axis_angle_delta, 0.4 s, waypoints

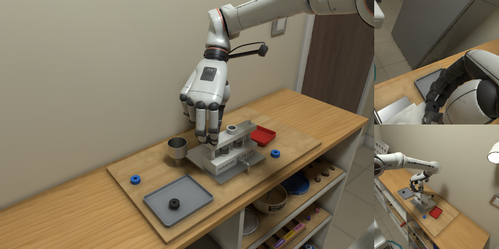R 556 80 148, 1 0 -100, -50 86 -1, 18, tips 22 46 176, 34 84 178, 9 85 178, -14 61 80, -31 59 72. Base. Camera 63 507 577, 70 -49 -52, -59 -81 -4

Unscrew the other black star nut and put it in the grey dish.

position: 0.1 0.0 0.1; rotation: -0.02 0.22 -0.98 1.8; gripper: 0.5; thumb: 0.0 -0.1 0.0; index: 0.0 0.1 0.0; middle: 0.0 0.1 0.0; ring: 0.0 0.0 -0.1; little: 0.1 -0.1 0.0
base: 0.0 0.0 0.0
